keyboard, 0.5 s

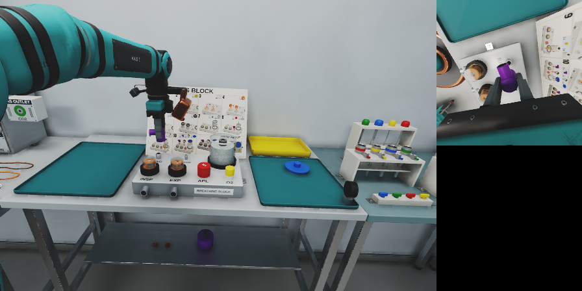R -187 287 716, 0 100 0, 4 0 100, 31. Camera 436, 2 41 91, 100 -4 0

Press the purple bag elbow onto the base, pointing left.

> a5 f25 q1 x31
